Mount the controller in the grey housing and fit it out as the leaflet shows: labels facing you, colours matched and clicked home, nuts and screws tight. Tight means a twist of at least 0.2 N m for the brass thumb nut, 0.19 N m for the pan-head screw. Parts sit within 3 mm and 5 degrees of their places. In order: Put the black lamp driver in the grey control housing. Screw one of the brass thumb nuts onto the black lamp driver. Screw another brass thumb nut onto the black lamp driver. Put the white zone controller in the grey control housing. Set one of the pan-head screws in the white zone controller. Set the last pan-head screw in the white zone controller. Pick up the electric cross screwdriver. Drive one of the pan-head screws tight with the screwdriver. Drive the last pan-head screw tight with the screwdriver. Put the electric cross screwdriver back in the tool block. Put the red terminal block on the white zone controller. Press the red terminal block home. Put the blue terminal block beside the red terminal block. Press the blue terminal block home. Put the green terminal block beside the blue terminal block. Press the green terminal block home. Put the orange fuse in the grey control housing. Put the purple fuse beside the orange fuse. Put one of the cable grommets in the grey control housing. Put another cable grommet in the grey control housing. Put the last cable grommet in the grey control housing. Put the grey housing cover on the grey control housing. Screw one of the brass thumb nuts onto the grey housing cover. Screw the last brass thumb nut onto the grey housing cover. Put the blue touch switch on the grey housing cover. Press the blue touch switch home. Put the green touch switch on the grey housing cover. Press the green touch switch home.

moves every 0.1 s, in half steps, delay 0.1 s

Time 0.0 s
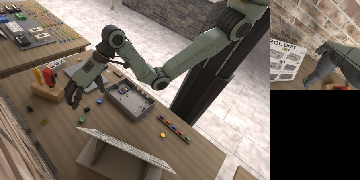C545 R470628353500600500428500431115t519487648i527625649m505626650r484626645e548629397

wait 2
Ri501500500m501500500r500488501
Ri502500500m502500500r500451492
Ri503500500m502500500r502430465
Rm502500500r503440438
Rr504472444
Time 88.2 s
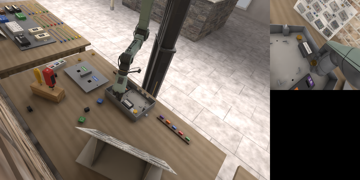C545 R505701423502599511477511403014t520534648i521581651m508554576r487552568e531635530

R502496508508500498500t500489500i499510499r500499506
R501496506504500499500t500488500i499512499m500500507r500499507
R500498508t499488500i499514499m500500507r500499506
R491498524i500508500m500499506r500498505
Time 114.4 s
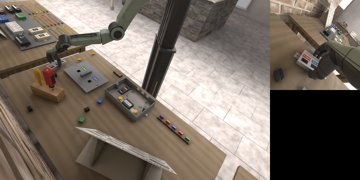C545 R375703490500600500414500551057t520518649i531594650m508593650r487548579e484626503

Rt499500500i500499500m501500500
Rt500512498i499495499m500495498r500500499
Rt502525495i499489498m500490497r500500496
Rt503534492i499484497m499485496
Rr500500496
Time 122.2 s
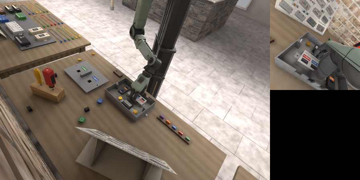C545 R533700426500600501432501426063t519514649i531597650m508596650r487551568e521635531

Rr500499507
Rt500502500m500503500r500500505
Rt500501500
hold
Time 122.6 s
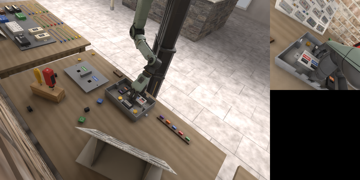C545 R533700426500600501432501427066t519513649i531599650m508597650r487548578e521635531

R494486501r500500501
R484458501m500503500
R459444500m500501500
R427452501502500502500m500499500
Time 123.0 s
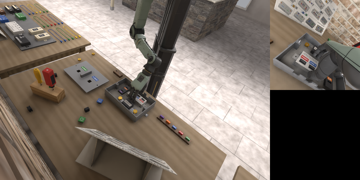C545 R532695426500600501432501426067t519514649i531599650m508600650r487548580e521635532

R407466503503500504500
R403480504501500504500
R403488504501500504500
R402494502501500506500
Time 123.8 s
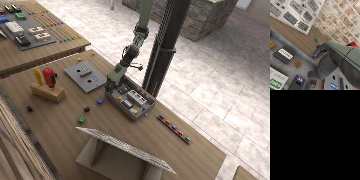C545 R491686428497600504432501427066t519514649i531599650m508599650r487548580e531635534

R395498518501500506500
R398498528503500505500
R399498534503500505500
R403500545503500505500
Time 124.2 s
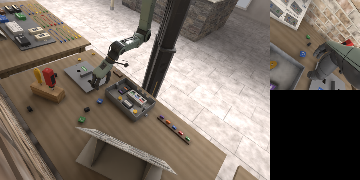C545 R468685432495600506433501426066t519514649i531599650m508599650r487548580e534635527

R410500556
R416498565503500505500
R422498574
R427498579503500504500
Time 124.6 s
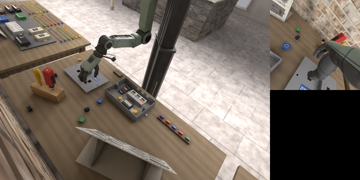C545 R448685445492599508433500426066t519514649i531599650m508599650r487548580e534636522

R429498578503502505500
R426498577505502505500
R426500577505500503500
R428500576505500503500
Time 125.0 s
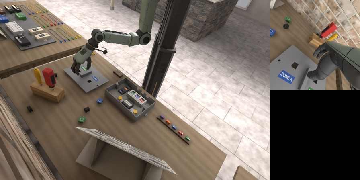C545 R432684462490599509433500426066t519514649i531599650m508599650r487548580e532636519

R432498574
R443498561503500504500
R459498546503500504500
R479500525
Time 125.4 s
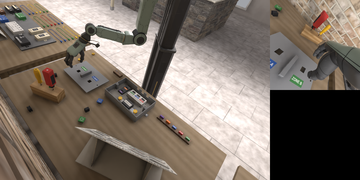C545 R417684478488599510433500426066t519514649i531599650m508599650r487548580e524636516

R493500508
hold
hold
hold
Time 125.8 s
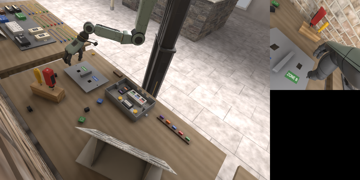C545 R414684482487599511433500426066t519514649i531599650m508599650r487548580e522636516

Rt500498500i499503500m500495499
Rt500490501i496512501m499476488
Rt500481500i494519500m499459466
Rt500481499i492517499m500461449
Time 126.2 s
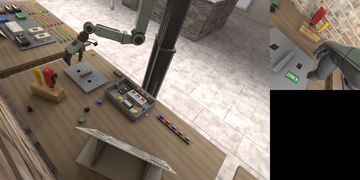C545 R414684482487599511433500426068t519508649i528607651m507583643r487548580e522636516

Rt500483498i492514497m502478459
Ri495508498
Rm500498492
Rm500500494
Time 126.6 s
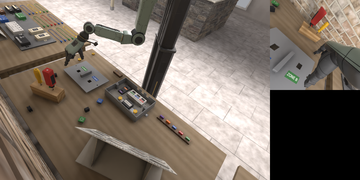C545 R414684482487599511433500426082t519487648i520625648m508552595r487548580e523636516

Rm500501495
B500500500
B496500500
B488500500
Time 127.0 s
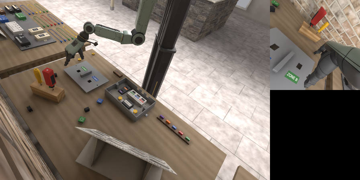C545 R414684481487599511433500426083t519487647i520625648m508553590r487548580e523636516

B479500496
B471501490
B463501486
B456502487
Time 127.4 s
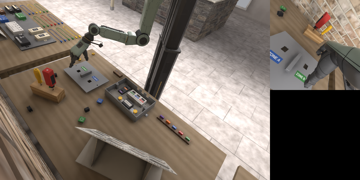C545 R425684480487599511434500425083t519487647i520625648m508553590r487548580e531636516

B451502488
B447502490
B442503491
B440503492
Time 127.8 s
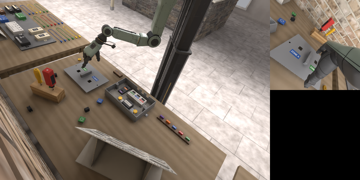C545 R447684483487599511433500426083t519487647i520625648m508553590r487548580e552636517

B440503496
B440503498
B442502499
B446502502
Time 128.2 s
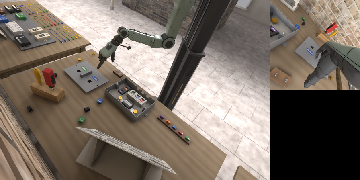C545 R474684486487599512432500427083t519487647i520625648m508553590r487548580e579636519

B451502502
B457502502
B464502503
B471502503
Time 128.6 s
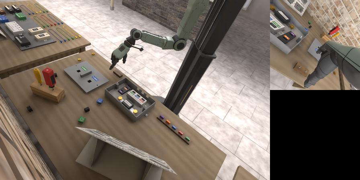C545 R495684488487598512432500427083t519487647i520625648m508553590r487548580e601636519

B479502504
B488502504
hold
hold
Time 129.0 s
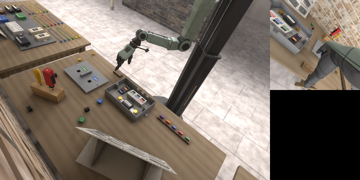C545 R503684487487598512432500427083t519487647i520625648m508553590r487548580e611636520

hold
hold
hold
hold
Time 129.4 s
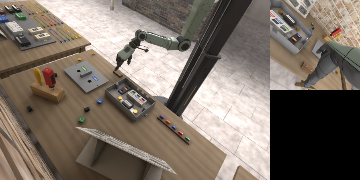C545 R502684487487599512432500427083t519487647i520625648m508553590r487548580e611636520

hold
hold
hold
hold
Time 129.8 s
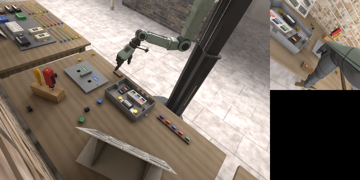C545 R502684487487599512432500427083t519487647i520625648m508553590r487548580e611636520

R494524501t500502501i500498501 B500500500
R486546501t500506501i500494501
R484550499t500509501i500491501
R485542499t500511501i500491501
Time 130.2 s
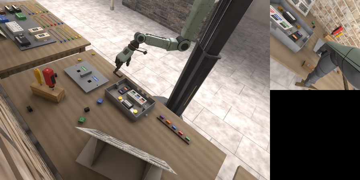C545 R500691487488599512432500427077t519490648i520619650m508553590r487548580e610636519

R494524501t500509500i500492499
Rt500506500i500492499
Rt500504499i500491500
Rt500503498i500490496
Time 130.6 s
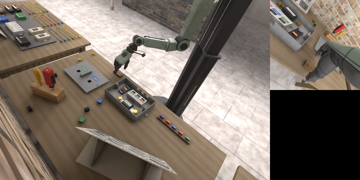C545 R499695487487599512432500427059t519502650i520608650m508553590r487548580e608636519

Rt500506499i500489490
Rt500508499i501490485
Rt500509495i502491484
Rt501510488i502491490
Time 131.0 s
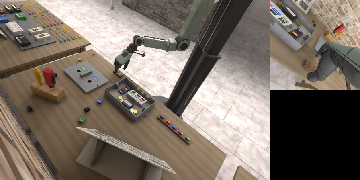C545 R499695487487599512432500427044t520509648i520593637m508553590r487548580e608636519

Rt502511482i502491496
Rt502510485i501490500
Rt501509491i501490500
Rt501510497i501495500
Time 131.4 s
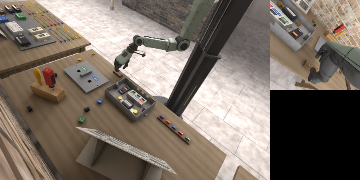C545 R499695487487599512432500427024t522523630i523581631m508553590r487548580e608636519

Rt500508499i500495499
Rt500506500i500497500
Rt500506500
Rt500502500
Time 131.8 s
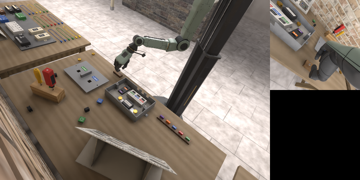C545 R499695487487599512432500427012t522533629i524575631m508553590r487548580e608636519

Rt501502499i501495498m500500498r500500499
Rt500499500i500499500m499500500r500501500
Rt500502500m500500501
Rt500502500i500499500m500500501
Rt500507497i501494497m500500497r500500497
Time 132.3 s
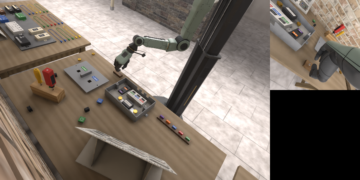C545 R499695487487599512432500427008t522535628i524573630m508552589r487549579e608636519

Rt500502500i500501500m499500500r500499500
Rm500500501
Rt500499502r500500502
hold
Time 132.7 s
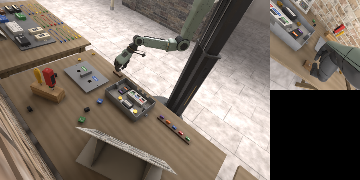C545 R499695487487599512432500427004t522539628i524572630m507552589r487548579e608636519

hold
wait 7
R496524499
R492546500
R494544499
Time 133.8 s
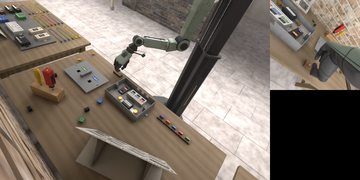C545 R499697487487599512432500427005t522539629i524574630m508552590r487549580e608636519

R498532500
hold
R502504500
hold
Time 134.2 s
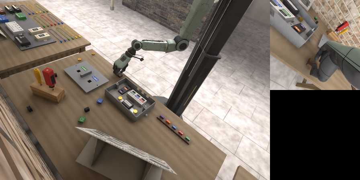C545 R498704487487599512432500427005t522539629i524574630m508552590r487549580e606636519

hold
Rt500503500i500499500
Rt500506500i501495500
hold
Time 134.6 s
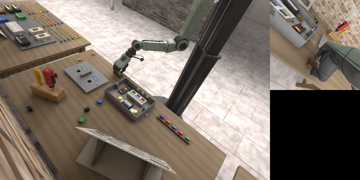C545 R498705487487599512432500427004t522540629i524573630m508552590r487549580e607636519

Rt500504500i501495500
Rt500503500i500495500
Ri500495500
Rt500499500i500498500
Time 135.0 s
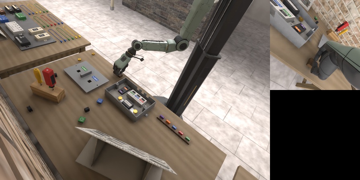C545 R498705487487599512432500427000t522545629i525567631m508552590r487549580e607636519

Rt500501498i500498498m500500499r500500499
Rt501504497i501497497m500500496r500500496
hold
Ri501496499m500500496r500500496
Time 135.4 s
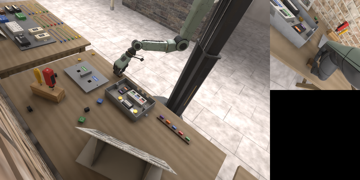C545 R498705487487599512432500427000t523544629i525567630m508553587r487549577e607636519

Rt500505498m500500496r500500497
Ri500496498m500500496r500500497
Rm500500496r500500497
Rm500500496r500501497
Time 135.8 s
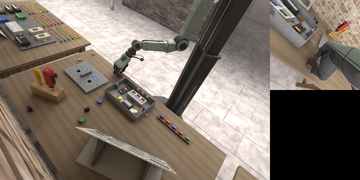C545 R498705487487599512432500427000t523545629i525567631m508553582r487549573e607636519

R500494500
R500464500m500500497r500501497
R503436495m500501497r500501497
R519428472500502500500
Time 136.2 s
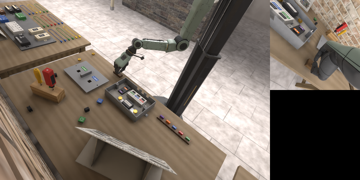C545 R498699487487598512432500427000t523544629i525567631m508553578r487550570e607636519

R537438445500504500500
R550460426500504500500m500501499r499501499
R556480417500504498500
R560492414500504498500
